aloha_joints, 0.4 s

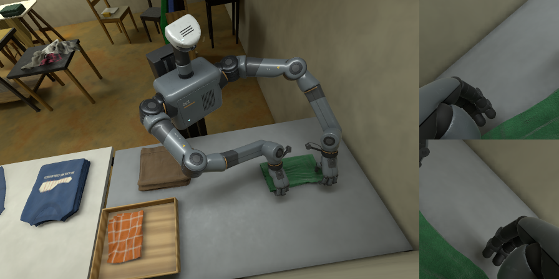R joints 77 15 -89 80 47 -80 107, 584 111 56, -8 1 -100, 95 -29 -8, 44, tips 17 16 123, 26 77 124, 6 77 125, -15 77 121. L joints 82 63 -119 64 -29 26 132, 678 299 59, -6 4 -100, -87 48 7, 44, tips 17 -17 124, 26 -77 125, 6 -77 124, -15 -77 121. Torso joints 652. Base. Camera 720 -290 999, -50 26 -82, 58 80 -10
[1.433, 1.092, -2.071, 1.114, -0.503, 0.457, 2.311, 0.45, 0.017, -0.017, 0.124, 0.026, -0.077, 0.125, 0.006, -0.077, 0.124, -0.015, -0.077, 0.121, 1.346, 0.257, -1.558, 1.400, 0.822, -1.397, 1.867, 0.46, 0.017, 0.016, 0.123, 0.026, 0.077, 0.124, 0.006, 0.077, 0.125, -0.015, 0.077, 0.121, 0.652, 0.000, 0.000, 0.000]

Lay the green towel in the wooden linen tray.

[1.390, 1.065, -2.043, 1.074, -0.483, 0.449, 2.271, 0.45, 0.017, -0.017, 0.124, 0.026, -0.076, 0.125, 0.006, -0.076, 0.124, -0.015, -0.077, 0.121, 1.333, 0.229, -1.568, 1.347, 0.814, -1.377, 1.864, 0.46, 0.017, 0.017, 0.123, 0.026, 0.077, 0.124, 0.006, 0.077, 0.125, -0.015, 0.077, 0.121, 0.652, 0.000, 0.000, 0.000]
